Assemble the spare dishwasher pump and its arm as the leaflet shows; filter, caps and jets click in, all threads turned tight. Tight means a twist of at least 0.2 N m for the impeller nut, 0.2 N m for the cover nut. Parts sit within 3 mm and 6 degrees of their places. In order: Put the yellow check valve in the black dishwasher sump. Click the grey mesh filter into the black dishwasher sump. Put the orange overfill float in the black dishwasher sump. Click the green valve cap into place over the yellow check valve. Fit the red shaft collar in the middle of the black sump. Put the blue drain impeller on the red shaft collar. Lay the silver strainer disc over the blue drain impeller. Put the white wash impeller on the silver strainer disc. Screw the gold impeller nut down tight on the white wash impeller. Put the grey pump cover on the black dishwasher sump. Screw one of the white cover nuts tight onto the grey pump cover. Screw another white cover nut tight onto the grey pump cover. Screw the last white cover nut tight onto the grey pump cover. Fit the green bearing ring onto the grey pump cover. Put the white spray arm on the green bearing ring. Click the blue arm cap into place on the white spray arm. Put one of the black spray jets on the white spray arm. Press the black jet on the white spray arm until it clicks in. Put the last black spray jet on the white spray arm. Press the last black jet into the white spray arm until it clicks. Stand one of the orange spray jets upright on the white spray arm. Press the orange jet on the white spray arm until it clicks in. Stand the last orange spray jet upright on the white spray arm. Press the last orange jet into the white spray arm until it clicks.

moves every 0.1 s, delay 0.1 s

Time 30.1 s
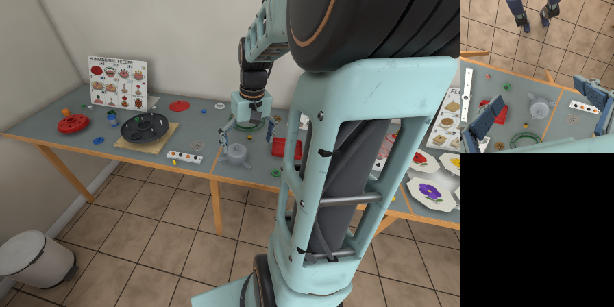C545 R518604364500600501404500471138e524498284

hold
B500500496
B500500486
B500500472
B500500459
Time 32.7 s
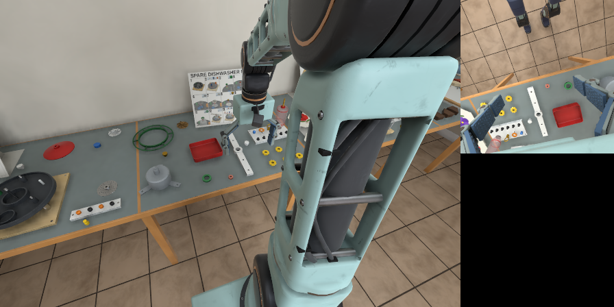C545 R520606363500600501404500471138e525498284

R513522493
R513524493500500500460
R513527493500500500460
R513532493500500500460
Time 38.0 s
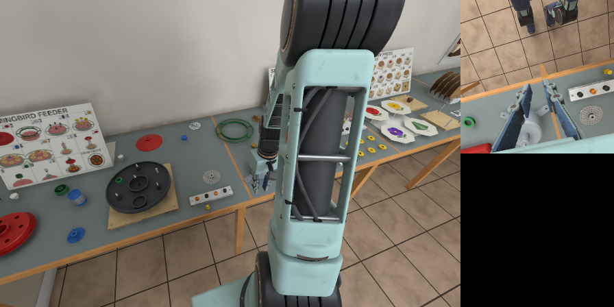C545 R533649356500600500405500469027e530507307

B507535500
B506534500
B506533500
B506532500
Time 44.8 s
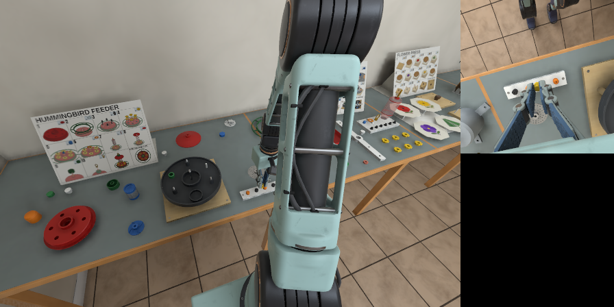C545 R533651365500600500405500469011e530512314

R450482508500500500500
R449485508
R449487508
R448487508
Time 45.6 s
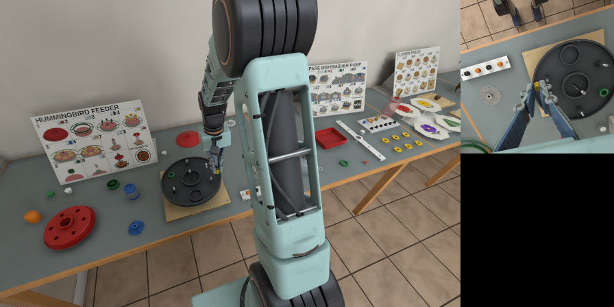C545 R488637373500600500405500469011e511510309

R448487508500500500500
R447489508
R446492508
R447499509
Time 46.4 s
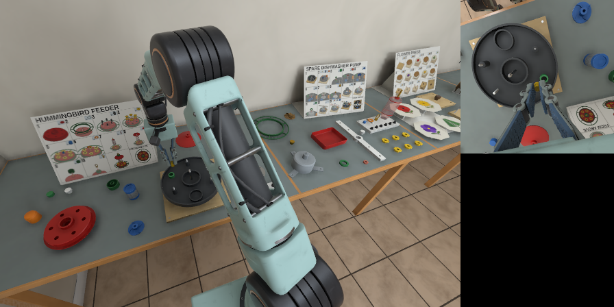C545 R445637380501600499405501469011e490523317

R494522501
R500511500
R501503500
hold
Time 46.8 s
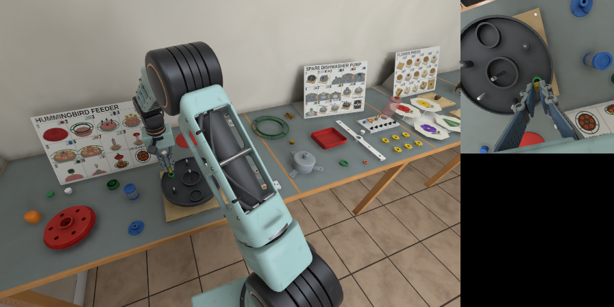C545 R442645381500600500405500469011e486529320

R500500500
R500501500
R500504500
R500507500
R500508500
R500508499
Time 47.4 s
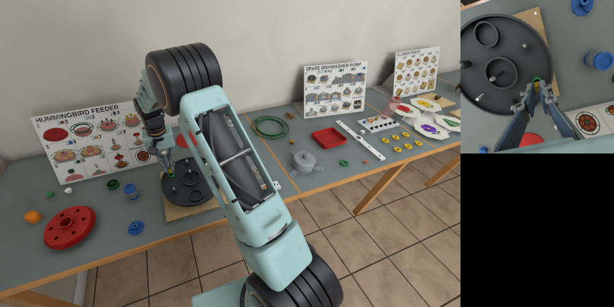C545 R442646381500600500405500469011e485530321

R500507499
R500506500
R501506500
R501505500
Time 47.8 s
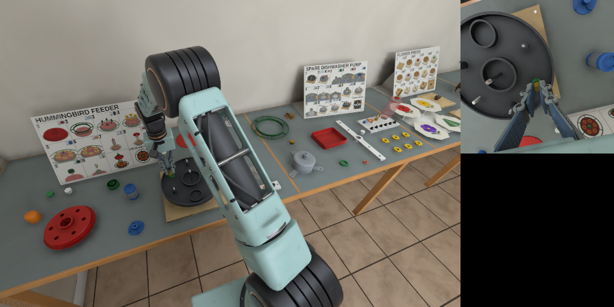C545 R442650381500600500405500469011e485531322

R500503500
hold
hold
hold
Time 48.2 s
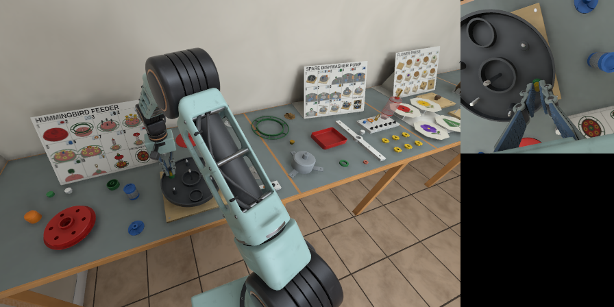C545 R442651381500600500405500469011e485532322

R500503500
R500505500
R500506500
R500505500
R500503500
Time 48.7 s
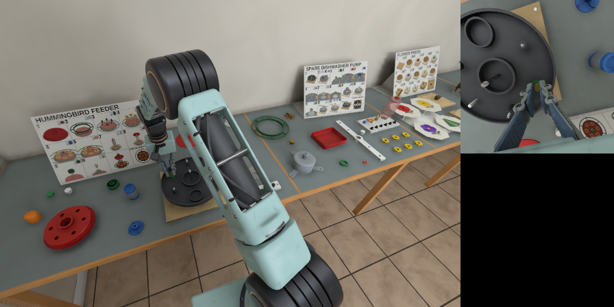C545 R442653381500600500405500469011e484533323

hold
hold
R500501500500500500510
hold
hold
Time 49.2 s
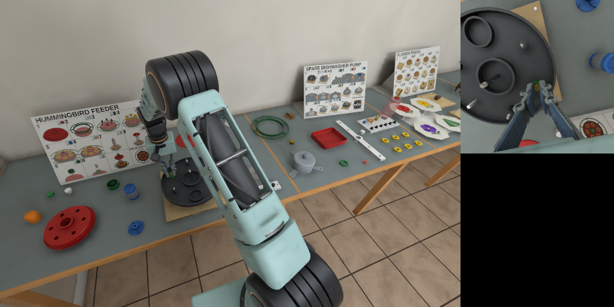C545 R442653381500600500405500469012e484533323

hold
R500497500
R499488500
R492479497
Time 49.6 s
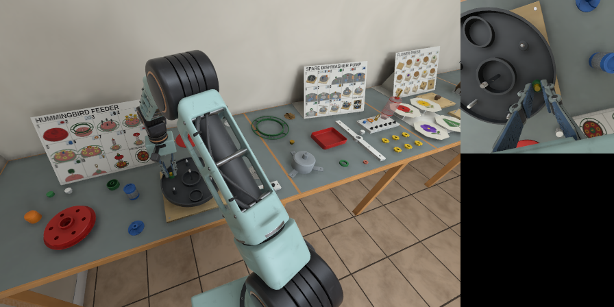C545 R442653381500600500405500469021e484532323

R479475493
R465478488500500500503
R456487485
R452496483500500500516
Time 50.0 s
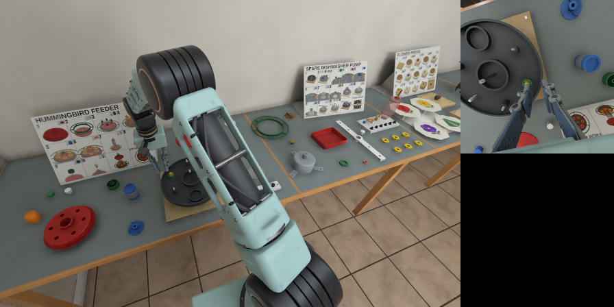C545 R433643378500600500405500469023e482530319

R450500482
R452505483500500500523
R455510484
R464514487500499500516
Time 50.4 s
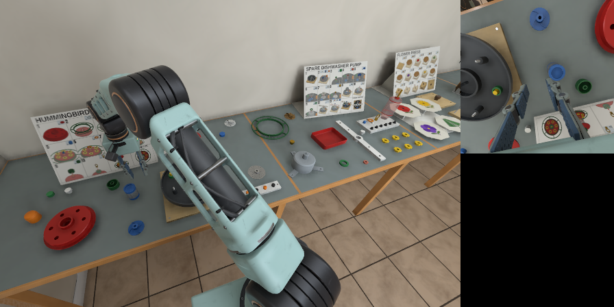C545 R412643371500600500405500470044e471538316

R479516492
R491512497500500501500
R497506500
hold
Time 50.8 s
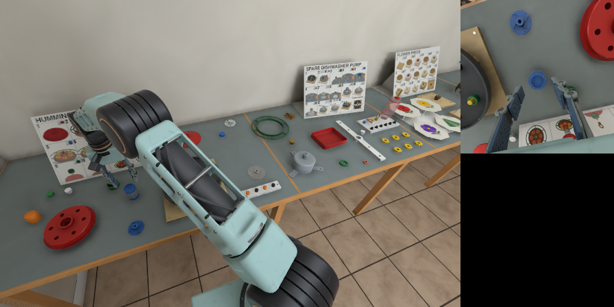C545 R401649367501600500405501469060e464546315

hold
hold
R501508499
R501517498
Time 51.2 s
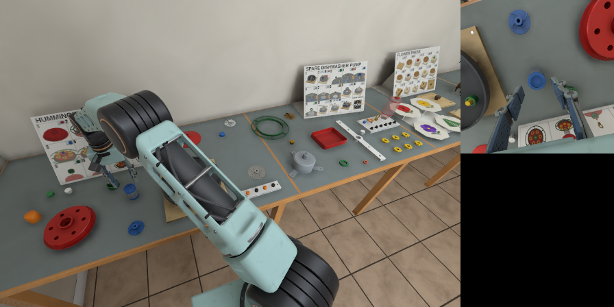C545 R401649367500600500405500469060e464546316

R501521499
R500520500
R500518500
R500515500
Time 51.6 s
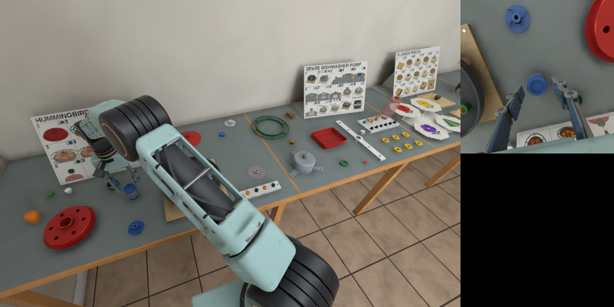C545 R402657367500600500405500469060e463550317

R500509500
hold
hold
R500500500500500500460
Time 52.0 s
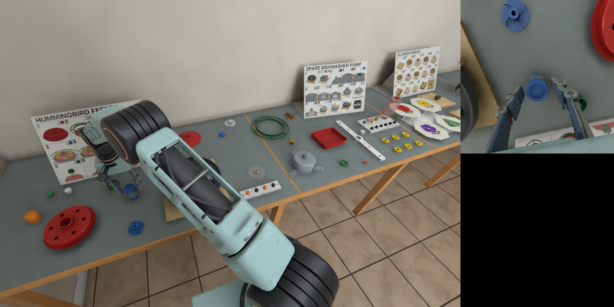C545 R402661367500600500405500469060e462552317

R500500500500500500460
R500500500500500500460
R500500500500500500460
R500500500500500500460
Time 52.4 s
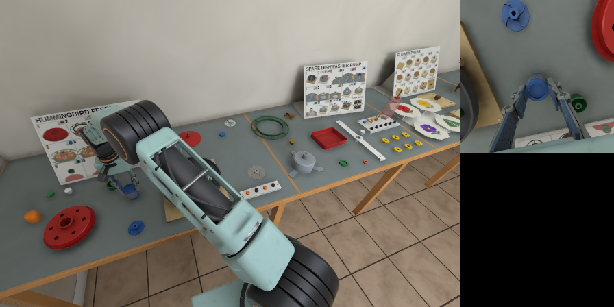C545 R402661367500600500405500469043e462552317

R500500500500500500490
R500498500500500500490
R501491500500500500490
R502480500
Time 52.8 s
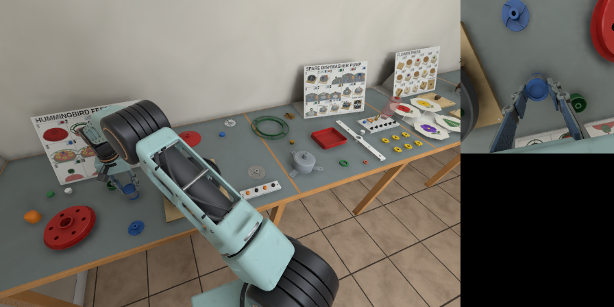C545 R402661367500600500405500469042e462552317

R506467499
R513457498
R524456496
R534460495
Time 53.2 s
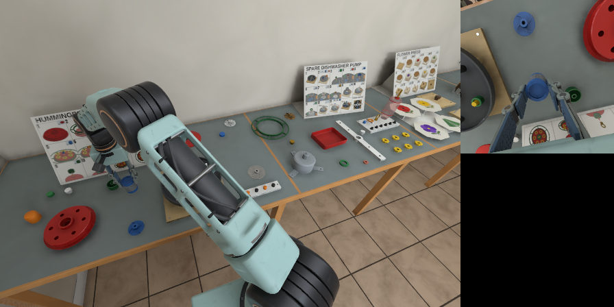C545 R406646366499600501405499469042e466542315

R543469495
R548477493
R551486493
R553491493
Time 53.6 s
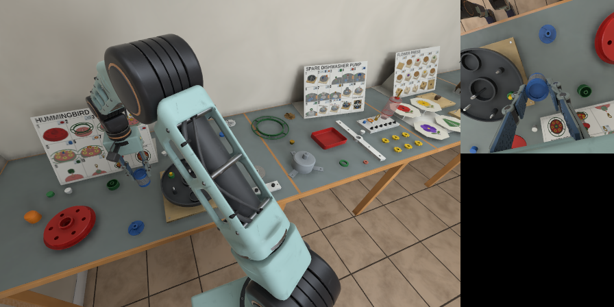C545 R425633363499600501405499469042e479524309

R554495493
R554497492
R554500492
R553503493
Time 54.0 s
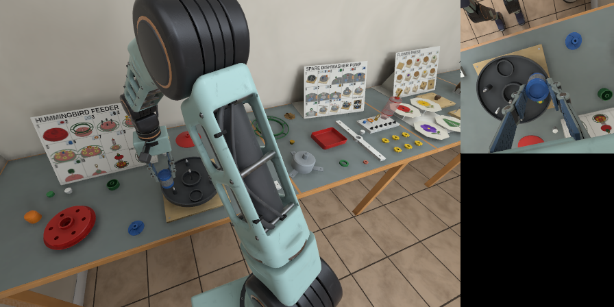C545 R449631359499600501405499469042e493512304

R549509493
R543516494
R528520496
R513519498
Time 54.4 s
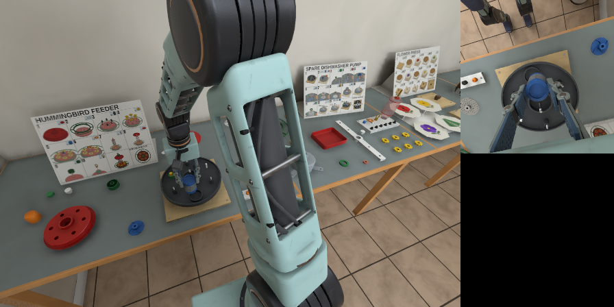C545 R469637356499600500405500469042e502507301

R504511499
hold
hold
hold
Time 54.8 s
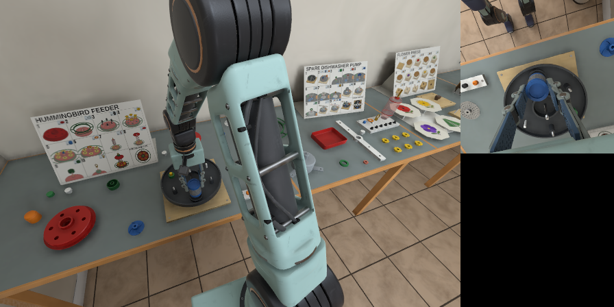C545 R471641355500600500405500469042e502508302

R499504500
R498507500
R499508500
R500506500
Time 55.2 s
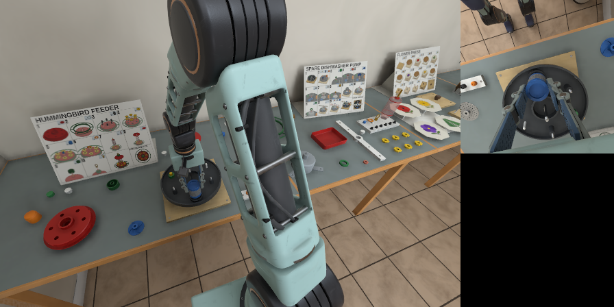C545 R470643355500600500405500469042e501509303

R500506500
R500506500
hold
hold
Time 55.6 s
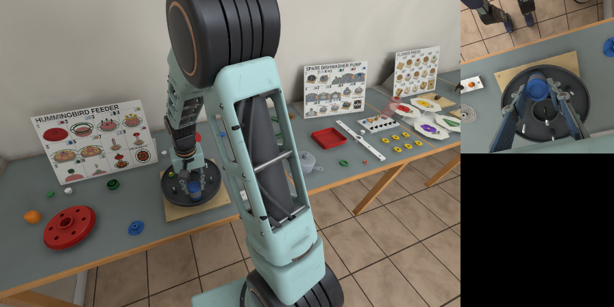C545 R470645355500600500405500469042e501510305

hold
R500504500
R500508500
R500509500
R500508500
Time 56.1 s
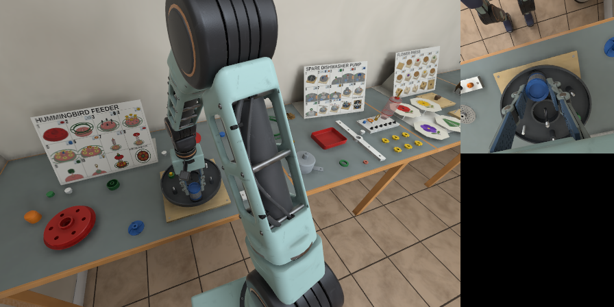C545 R470647355500600500405500469042e500511306

hold
hold
R499505500
R499502500
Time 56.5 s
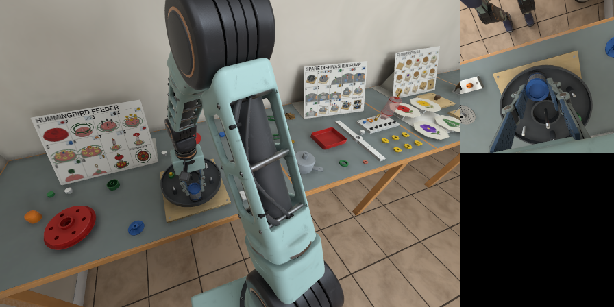C545 R470647356500600500405500469042e499511307

R499499500
R499497500
hold
hold
R499498500
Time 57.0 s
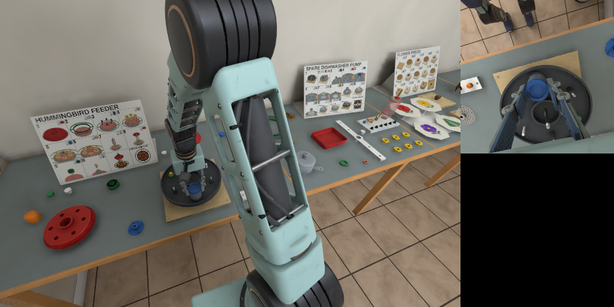C545 R470647355500600500405500469042e500511306

R499500500500500500512
hold
hold
hold
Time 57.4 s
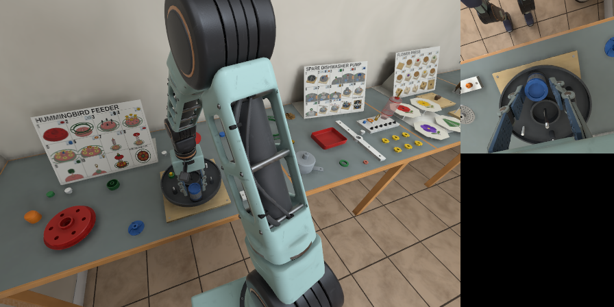C545 R470647355500600500405500469054e500511306

R501499500
R501492500
R499483499
R494475497
R487474493
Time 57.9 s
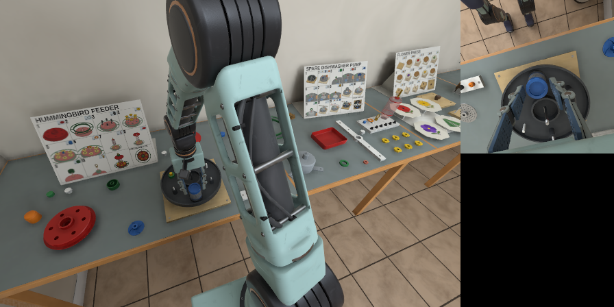C545 R470643355500600500405500469054e501510304

R475482486
R464493480
R457502477
R457508477
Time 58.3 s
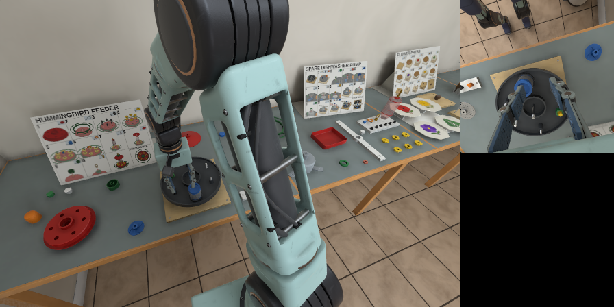C545 R459636350500600500405500469054e499507298

R457512475
R458512476
R457512476
R456512476
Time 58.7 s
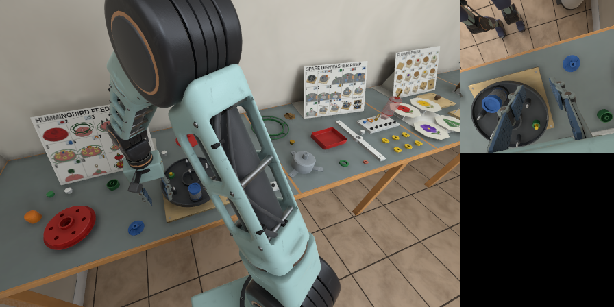C545 R441640340501600500405501469054e489511297

R456512476
R456512476
R459512477500501501500
R463511480
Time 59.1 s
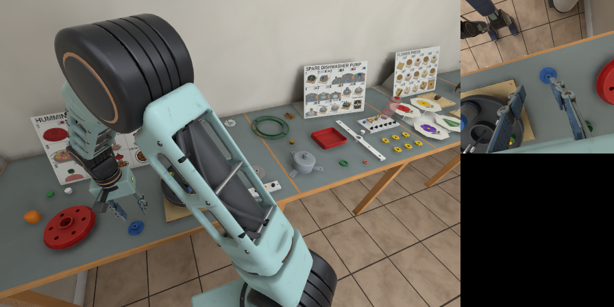C545 R421645329501600500405500469054e477517296

R472508485
R482505490
R492502495
hold
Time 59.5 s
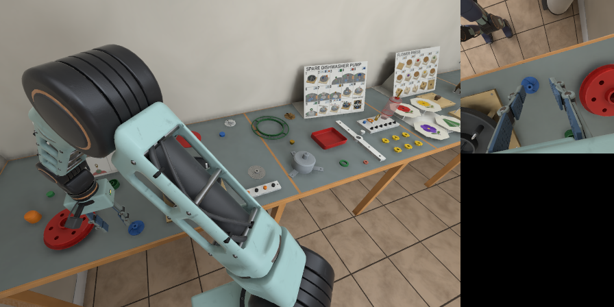C545 R408649323500600500405500470054e469523294

hold
R500500500
hold
B501501500
B504504500
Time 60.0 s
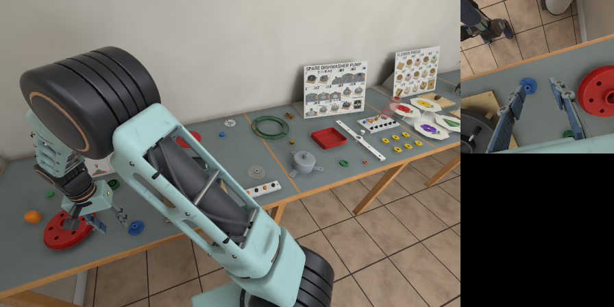C545 R408649322500600500405500470054e469523294

B508509500
B512514500
B516519500
B520524500
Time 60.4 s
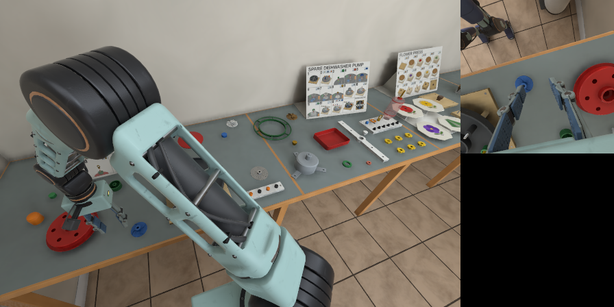C545 R408649322499600500405499470054e469523294

B523527500
B525530500
B528533500
B530535500
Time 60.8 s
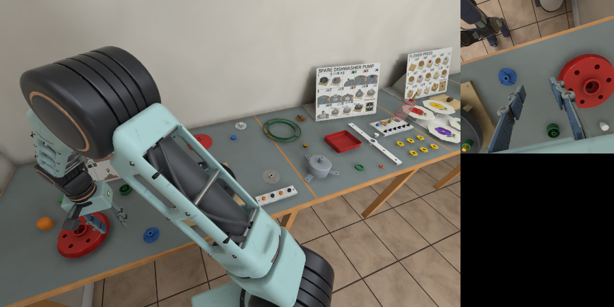C545 R407649322499600500405499470054e469523294

B530535500
B531536500
B532537500
B531536500
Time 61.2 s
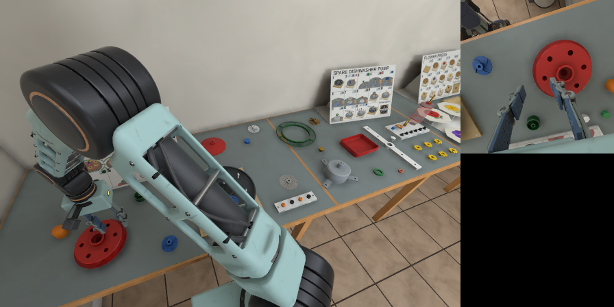C545 R407649322499600500405499470054e469523294

B530535500
B528533500
B525530500
B523527500
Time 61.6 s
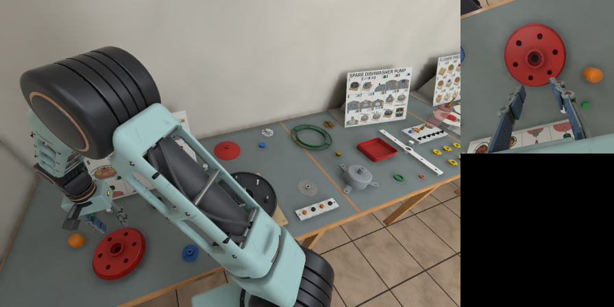C545 R408649322500600500405500470054e469523294

B521524500
B517520500
B513515500
B509510500
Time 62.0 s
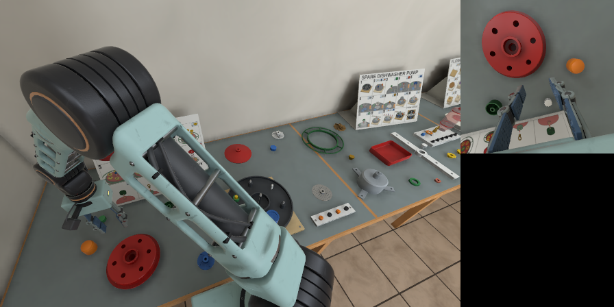C545 R408649322500600500405500470054e469523293

B505505500
hold
hold
hold
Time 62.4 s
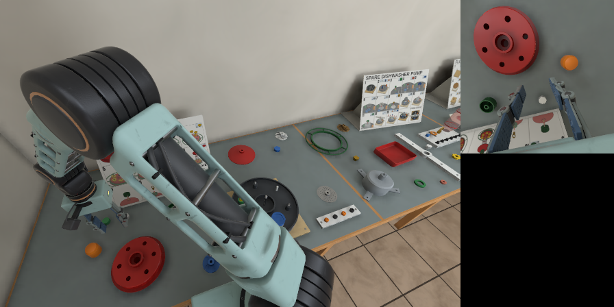C545 R408649322500600500405500470054e469523294

hold
hold
R493500496
R485499492
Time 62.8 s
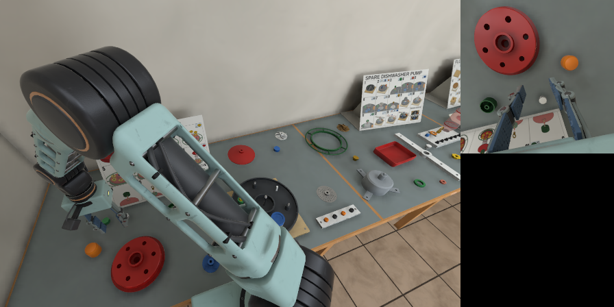C545 R407649322500600500405500470054e469523294

R474500486
R466501482
R463505480500499500500
R466509481
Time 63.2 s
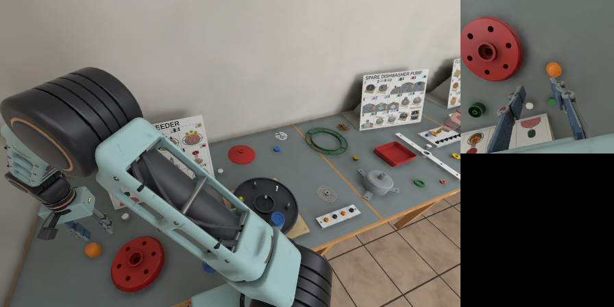C545 R395649316500600500405500470054e463527291

R477512487
R489513494500500500500
R496508499
R499503500
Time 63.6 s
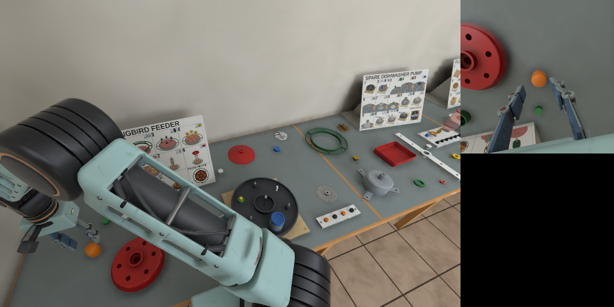C545 R387654311501600500405501469054e456535289

hold
hold
R499506499
R498513498500500501500
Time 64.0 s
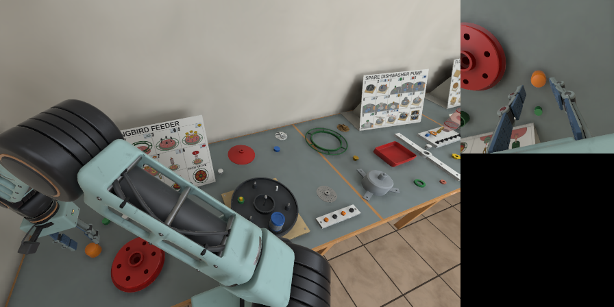C545 R386654311500600500405500469054e455536289

R498517498
R499518499
R499517500
R500517500
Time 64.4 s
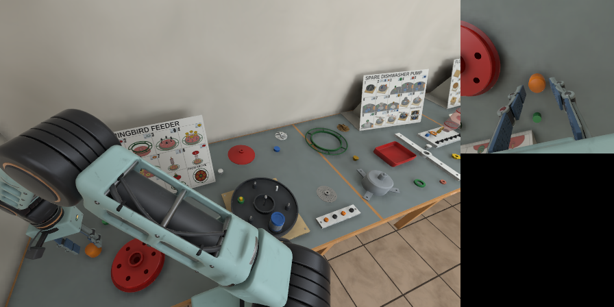C545 R386662311500600500405500469054e453539290

R500515500
R500513500
R500507500
hold
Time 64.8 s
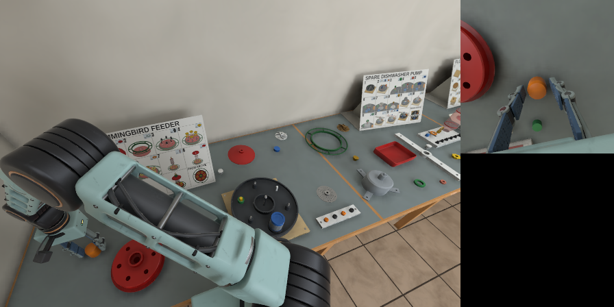C545 R386668311500600500405500469054e451543290

hold
R500500500500500500460
R500500500500500500460
R500500500500500500460
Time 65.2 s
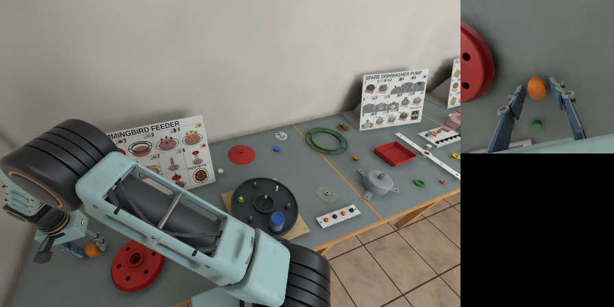C545 R386668311500600500405499469053e451543290

R500500500500500500460
R500500500500500500461
hold
R500499500
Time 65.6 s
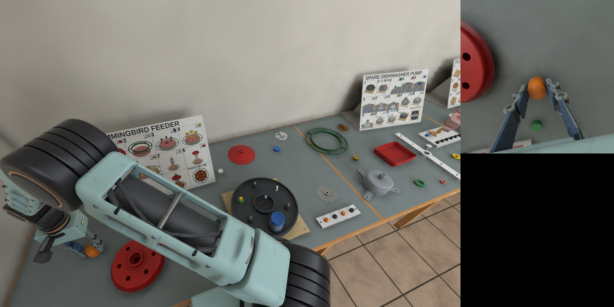C545 R386668311499600500405499469038e451543290

R501492500
R502482501
R509470503
R518464506
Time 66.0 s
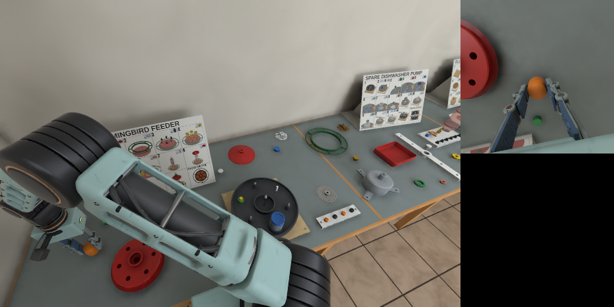C545 R386663311499600500405499469038e453540290

R529463510
R539469513
R545477515
R547483516
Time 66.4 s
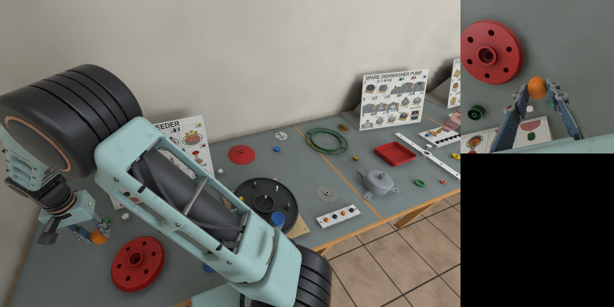C545 R400648315498600500405499469038e464526290

R548488516
R549491516
R549493516
R549494516
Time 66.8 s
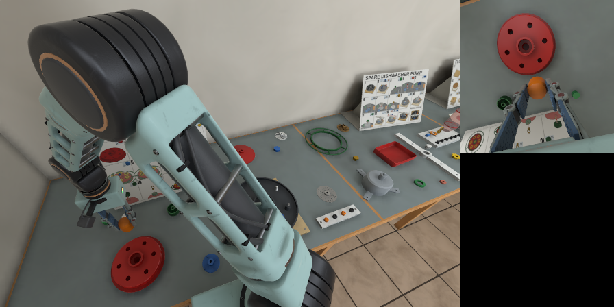C545 R422643322499600500405499469038e478515291

R550495516
R550494517
R549494516
R549494516
